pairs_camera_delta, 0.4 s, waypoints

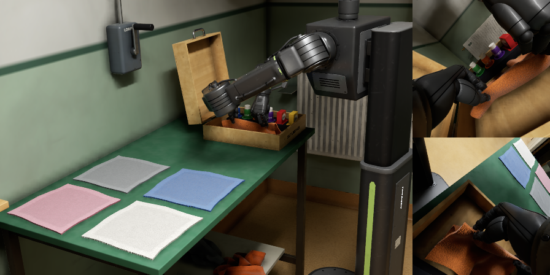R 232 -55 2056, 20 78 59, -45 61 -66, 2, tips 12 28 106, 21 42 105, 7 43 106, -9 36 47, -18 35 43. L 112 -73 2122, 16 84 52, -47 53 -71, 2, tips 14 -29 106, 21 -42 106, 6 -44 106, -8 -36 47, -18 -35 43. Base. Camera 1532, -4 -94 -33

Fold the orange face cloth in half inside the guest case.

R: position x=-6 y=+33 z=-1 rotation rx=-2.9 ry=-0.5 rz=+1.8 grip=-2 thumb thumb_x=+2 thumb_y=+17 thumb_z=-6 index index_x=-3 index_y=-9 index_z=-4 middle middle_x=-3 middle_y=-9 middle_z=-4 ring ring_x=+0 ring_y=+0 ring_z=+0 little little_x=+0 little_y=+0 little_z=+0 | L: position x=-6 y=+34 z=-2 rotation rx=-4.1 ry=-0.6 rz=+2.4 grip=-2 thumb thumb_x=-1 thumb_y=-17 thumb_z=-6 index index_x=-3 index_y=+9 index_z=-3 middle middle_x=-1 middle_y=+7 middle_z=-4 ring ring_x=+0 ring_y=+0 ring_z=+0 little little_x=+0 little_y=+0 little_z=+0 | base forward=+0 left=+0 turn_left=+0.0
